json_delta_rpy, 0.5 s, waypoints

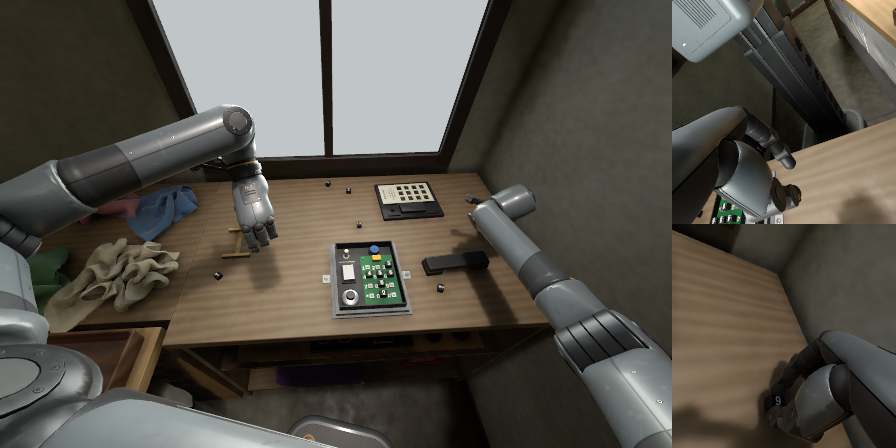R 746 -334 22, 0 0 -100, 89 -45 0, 2, tips 17 32 124, 25 58 125, 6 44 73, -13 41 65. L 439 251 193, 0 0 -100, 83 56 0, 7, tips 16 -30 123, 25 -63 125, 6 -43 75, -13 -40 66. Base. Head 11 48. Camera 127 16 642, 65 13 -75, 20 -98 0

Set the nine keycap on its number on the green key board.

{"right": {"position": {"x": -0.7, "y": 1.1, "z": 33.1}, "grip": 0.00, "thumb": {"thumb_x": 0.9, "thumb_y": 6.7, "thumb_z": -2.0}, "index": {"index_x": 0.1, "index_y": -4.0, "index_z": -1.3}, "middle": {"middle_x": 0.0, "middle_y": 0.0, "middle_z": -4.7}, "ring": {"ring_x": 0.0, "ring_y": 0.0, "ring_z": -4.5}}, "left": {"position": {"x": -0.2, "y": 0.2, "z": -0.1}, "grip": 0.08, "thumb": {"thumb_x": 0.1, "thumb_y": 0.0, "thumb_z": 0.0}, "index": {"index_x": 0.3, "index_y": -0.2, "index_z": -0.6}, "middle": {"middle_x": 0.0, "middle_y": 0.0, "middle_z": 0.1}, "ring": {"ring_x": 0.0, "ring_y": 0.0, "ring_z": 0.1}}}
